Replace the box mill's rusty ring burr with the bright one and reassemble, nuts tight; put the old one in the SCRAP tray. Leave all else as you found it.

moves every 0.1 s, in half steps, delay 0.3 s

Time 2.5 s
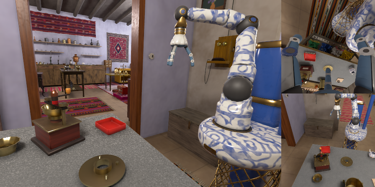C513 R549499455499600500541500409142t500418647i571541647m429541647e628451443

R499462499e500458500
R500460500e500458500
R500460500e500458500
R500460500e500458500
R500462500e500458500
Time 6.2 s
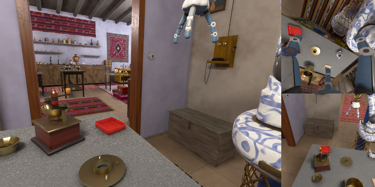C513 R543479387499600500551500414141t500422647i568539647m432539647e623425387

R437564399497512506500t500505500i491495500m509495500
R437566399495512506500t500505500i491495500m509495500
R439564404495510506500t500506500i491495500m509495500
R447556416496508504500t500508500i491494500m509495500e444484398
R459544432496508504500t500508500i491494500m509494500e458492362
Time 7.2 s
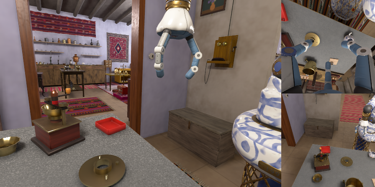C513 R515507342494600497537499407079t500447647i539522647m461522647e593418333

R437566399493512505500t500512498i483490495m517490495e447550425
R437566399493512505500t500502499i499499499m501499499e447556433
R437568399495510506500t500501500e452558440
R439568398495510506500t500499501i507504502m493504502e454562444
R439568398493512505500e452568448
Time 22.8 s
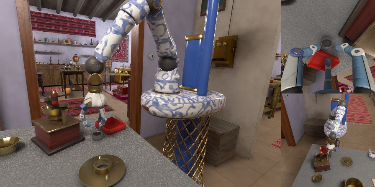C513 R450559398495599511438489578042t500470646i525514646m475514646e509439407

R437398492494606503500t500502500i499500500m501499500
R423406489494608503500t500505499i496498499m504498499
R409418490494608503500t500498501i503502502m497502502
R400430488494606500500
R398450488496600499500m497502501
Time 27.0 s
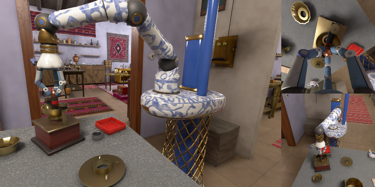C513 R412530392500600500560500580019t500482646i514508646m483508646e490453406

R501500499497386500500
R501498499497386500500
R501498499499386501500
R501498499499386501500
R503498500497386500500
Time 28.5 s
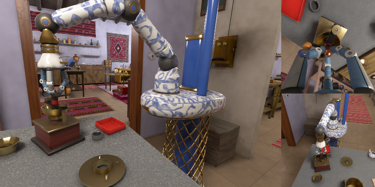C513 R413530392500600500448500414019t500483646i514508646m483509647e484445423

R503498503497386500500
R503498500497388500500i481488487m522490488
R503496500497386500500
R501496501497386500500
R501496501497386500500e492500517
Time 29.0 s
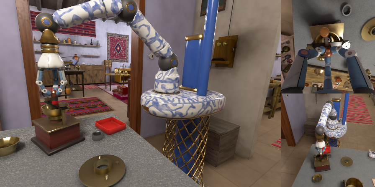C513 R412531392500600500551500414019t500483646i514508646m483509647e480444429

R501496501497386500500
R501496501499386501500
R501496501499384501500
R503496500499410499500t500508497i490494495m511495495
R501496501499454499500t500501500i499500500m500499500
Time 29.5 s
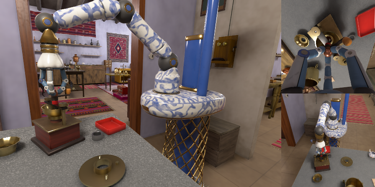C513 R412531392500600500600500503019t500483646i514508646m483509647e477445435

R503496503500486500500t500499500i501500500m499500500
Rt500499499i501500499m499501499
R501502501t500499499i501501499m499501499
Rt500499499i502502499m498502499
Rt500494500i506504500m495503500
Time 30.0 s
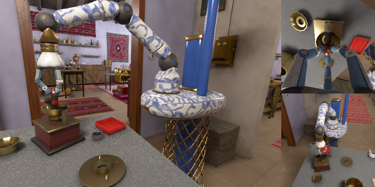C513 R412530392500600500590500544024t500479647i516508647m481509647e476445437

Rt500494500m497503500
Rt500497500
R500502500500514500500
R499502499500558500500
R500504497501596499500
R499504499501612499500
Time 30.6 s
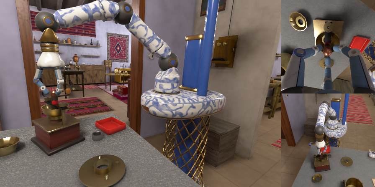C513 R412530393500600500590500543036t500474647i522512647m478513646e476445437

R499502499503614500500
R500502500503616500500
R500502500501614499500
R500502500501614499500
R499502501503616500500
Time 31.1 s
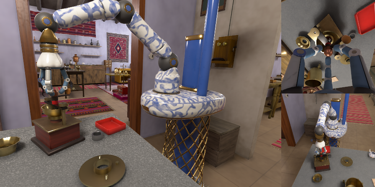C513 R412530392500600500589500454036t500474646i522513647m478513646e479445432

R500502500503616500500
R500502500501614499500e514500472
R500502500501614499500
R500502500501614499500
R501502501501614499500
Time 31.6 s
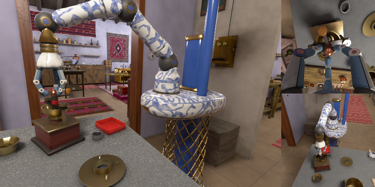C513 R412530392500600500500500400036t500474646i522513647m478513646e482445426

R501502501503614500500
R500502500504614498500
R500502500501614499500
R500502500501614499500
R500502500503614500500
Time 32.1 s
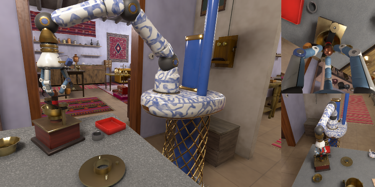C513 R412530393500600500412500453036t500474646i522513647m478513646e485446420

R500504500503614500500
R500502500501616499500
R499502501501614499500e512512475
R500502500503616500500
R500502500503614500500
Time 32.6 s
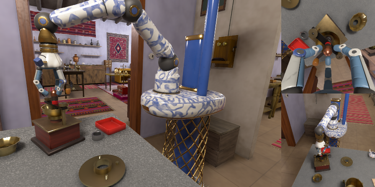C513 R412530392500600500417500556036t500474646i522513647m478513646e487448414

R500502503503614500500
R499502501503614500500
R500502500503616500500
R501502499503616500500
R500502500501616501500t500504500i496498500m503498500
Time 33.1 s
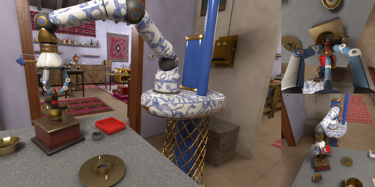C513 R412530393500600500510500599036t500474646i522513647m478513646e489452408

R499502501500614500500t500505500i495498500m504498500e509518478
R501504501501600499500t500505500i495498500m504498500
R500504500501558499500t500505500i495497500m504498500
R500502500t500505500i496497500m499500500
R499502501500502500500t500505500i495497500
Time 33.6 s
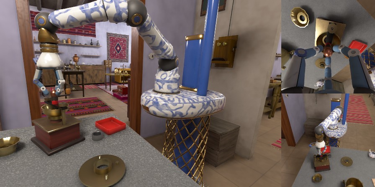C513 R412530393500600500593500538029t500478646i519511647m480512646e491456403

R500502500t500501500i498499499m501499500
R500502500500498500500t500505498i492495496m509495497
R501502499500492500500t500508496i489493493m513493495
R500500500500476500500t500510495i486492492m513492493
R500500500499436501500t500510495i485492492m514492493
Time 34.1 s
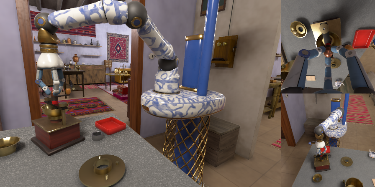C513 R412530393500600500597500523022t500483647i515509647m481511647e491457402

R500500500499402501500
R501500499499388501500t500511494i485491491m516492492
R500498497497386500500t500513494i483490490m518491491
R501498499497386500500t500514492i481490488m520490489
R501498499499384501500i481490488
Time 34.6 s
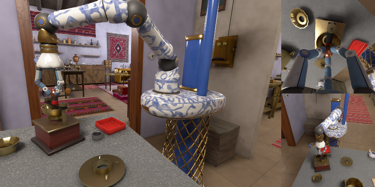C513 R412530392500600500571500570019t500484646i514508646m482509646e490454406

R501498499499386501500
R503498500497386500500e495488517
R501498501497388500500
R503498500497388500500
R501498501497386500500
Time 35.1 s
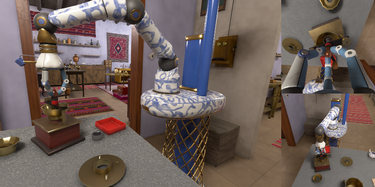C513 R412530392500600500472500596018t500484646i514507646m482509646e488450411

R501498501499386501500
R501498501499386501500
R501498501497386500500
R501498501497386500500
R500498503497386500500
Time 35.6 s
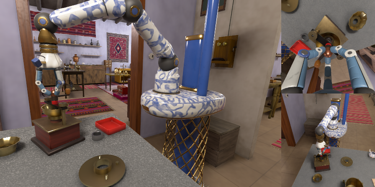C513 R412530392500600501402500522018t500484646i514507646m482509646e486447417

R500498503497386500500
R500498503497386500500
R499496501497386500500e492496517
R499496501499388501500
R499498501499388501500
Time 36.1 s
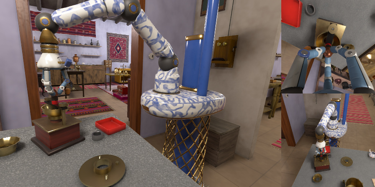C513 R413530392500600500434500425018t500484646i514507646m483509646e484445423

R499496501497386500500
R497496500497386500500
R497496500497386500500
R497496500497386500500
R499496499497388500500
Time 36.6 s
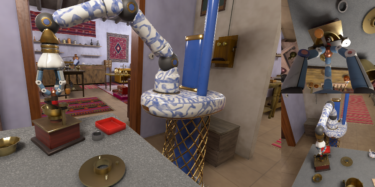C513 R412530393500600500535500406018t500484646i514507646m483509646e481444429

R499496499499388501500
R499496499499386501500
R500496497497386500500
R500496497497400500500t500509496i487494493m512493494
R501496499497442500500t500502499i497498499m503498499
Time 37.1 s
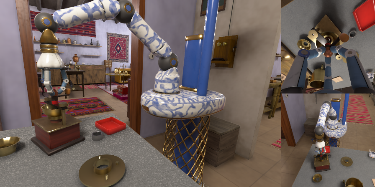C513 R412530393500600501599500485018t500484645i514507646m483510646e477445434

R501496499497478500500t500499500i501500500m499500500
Rt500499500i501500500m499501500
R501500501500500500500t500498499i501500499m499501499
R501502501i501501499m499501499
Rt500494500i505504499m496503500
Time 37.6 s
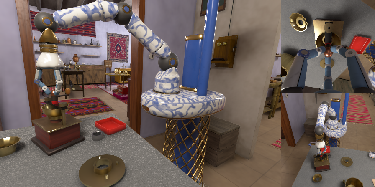C513 R412530392500600500590500544023t500482646i517508647m481510647e475446437

Rt500494501i506505500
Ri504504500m498501500
R500502500501530499500
R501502501501576499500
R501502501503606500500t500499500e517492475
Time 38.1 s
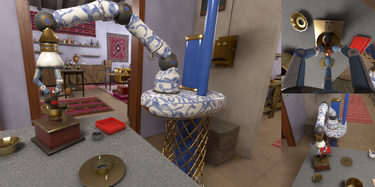C513 R412530392500600500590500543034t500476646i522512646m478513646e475446437

R501502501503616500500
R501502499503616500500
R500502500503614500500
R500502500501614499500
R500502500501616499500
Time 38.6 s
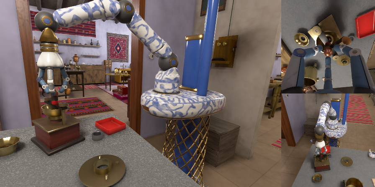C513 R412530392500600500594500465036t500474646i523513646m478513646e479445432

R499502501503614500500
R500502500503616500500
R500502500501614499500
R500502500501614499500
R500502500503614500500
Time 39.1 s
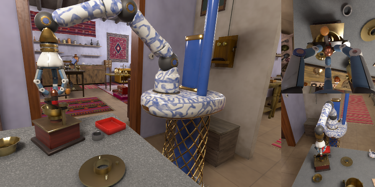C513 R412530392500600500513500401036t500474646i523513646m478513646e482445426

R500502500503614500500
R500504500501614499500e513506474
R499504501501616499500
R500502500501616499500
R501500501503614500500
